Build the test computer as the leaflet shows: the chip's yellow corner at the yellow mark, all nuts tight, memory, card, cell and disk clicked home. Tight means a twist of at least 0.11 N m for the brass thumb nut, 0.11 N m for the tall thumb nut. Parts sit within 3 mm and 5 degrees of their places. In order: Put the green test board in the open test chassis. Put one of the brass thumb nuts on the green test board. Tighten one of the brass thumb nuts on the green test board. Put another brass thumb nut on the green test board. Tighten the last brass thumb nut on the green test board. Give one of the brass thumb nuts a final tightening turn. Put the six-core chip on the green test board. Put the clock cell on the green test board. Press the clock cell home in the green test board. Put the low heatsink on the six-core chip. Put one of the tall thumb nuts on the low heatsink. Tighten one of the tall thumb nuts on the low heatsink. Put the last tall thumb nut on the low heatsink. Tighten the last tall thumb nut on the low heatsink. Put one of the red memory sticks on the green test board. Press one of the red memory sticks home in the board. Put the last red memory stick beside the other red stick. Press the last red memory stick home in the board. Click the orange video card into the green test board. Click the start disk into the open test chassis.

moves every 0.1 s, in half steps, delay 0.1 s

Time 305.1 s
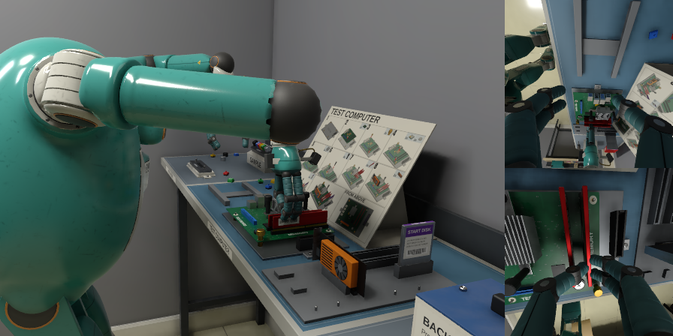C513 R521576471506599484535483408000t500492645i512508646m488508647e515515405 L486552547513593465594500535068t500543645i512458647m488458647e417503607

R500504500
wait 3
R500502500
hold
hold
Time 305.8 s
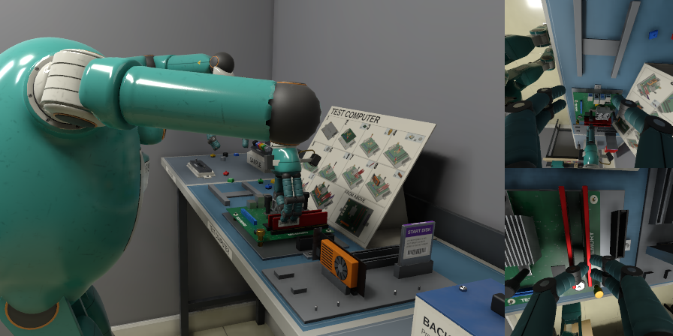C513 R521577471506599485535484408000t500492645i512508646m488508647e515515405 L486552547513593465593500535068t500543645i512458647m488458647e416503607

Rt500518491i500485493m500485493
R500500500498500500500t500501500i500499500m500499500
R500496500t500498500i500501500m500501500
R502494500500500500500t500497500i500502500m500502500
R511494505504500501500t500496499i500503499m500503499
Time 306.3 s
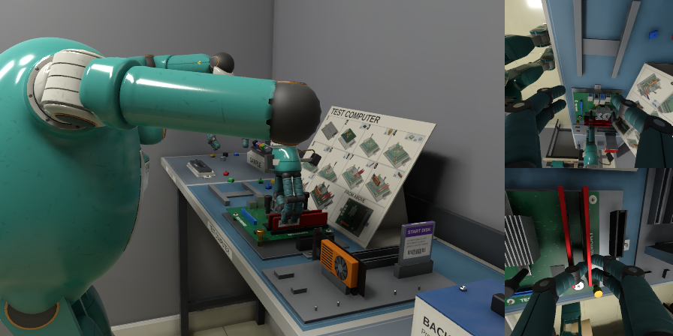C513 R521577470506599484535483408003t500490646i512511647m488510647e515515405 L486552547513593465594500535068t500543645i512458647m488458647e417503607

R523496508508500502500t500495500i500504499m500504499
R529500507509500504500t500495500
R529502507509500504500t500495501i500502500
R523502506507500504500t500495501
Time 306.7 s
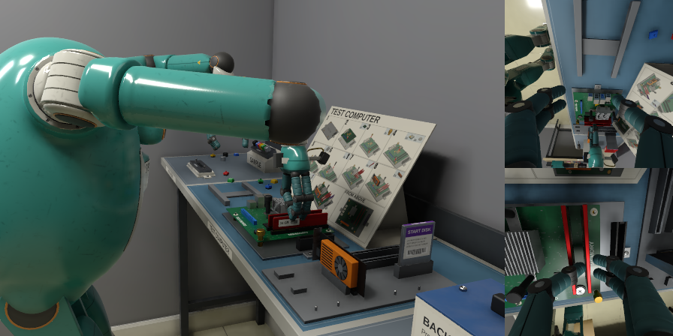C513 R526576472503599490535489407011t500486645i512514646m488514646e515515404 L486552547513593465594500535068t500543645i512458647m488458647e416503607

R517502506508500502500
R509502504t500496501
R503502503t500495501
hold
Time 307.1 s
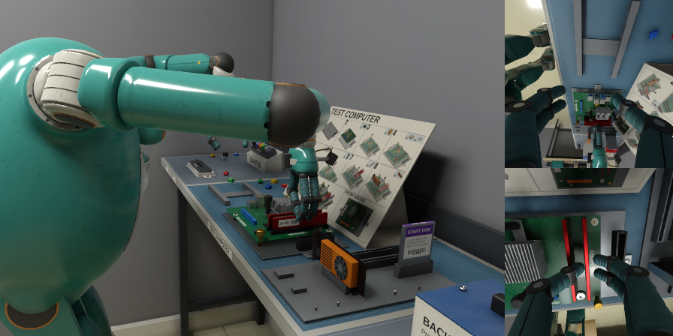C513 R529576473502600494536493407012t500485645i512514646m488515646e515516403 L486552547513593465594500535068t500543645i512458647m488458647e416503607

hold
Rt500498501i500498500m500498500
Rt500502501i500496500m500496500
Ri500495500m500496500
